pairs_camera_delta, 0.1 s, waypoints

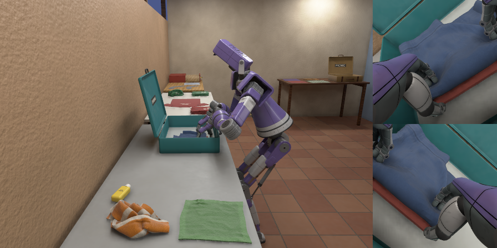R 137 70 2015, 12 95 28, -99 14 -6, 47, tips 15 17 124, 21 79 125, 4 79 125, -13 78 121. L 132 120 1845, 12 96 26, 99 -9 -12, 46, tips 15 -17 124, 21 -78 125, 4 -79 125, -12 -78 122. Base. Camera 683, -2 -96 -28

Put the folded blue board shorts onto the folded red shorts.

R: position x=+6 y=-2 z=-1 rotation rx=+0.1 ry=+0.6 rz=-2.1 grip=-10 thumb thumb_x=+0 thumb_y=+7 thumb_z=+0 index index_x=+0 index_y=-3 index_z=+0 middle middle_x=+0 middle_y=-1 middle_z=+0 ring ring_x=+0 ring_y=-3 ring_z=+0 | L: position x=+6 y=-2 z=-1 rotation rx=-0.1 ry=+0.6 rz=-2.0 grip=-1 thumb thumb_x=+0 thumb_y=+0 thumb_z=+0 index index_x=+0 index_y=+0 index_z=+0 middle middle_x=+0 middle_y=+3 middle_z=+1 ring ring_x=+0 ring_y=+2 ring_z=+0 | base forward=+0 left=+0 turn_left=+0.0
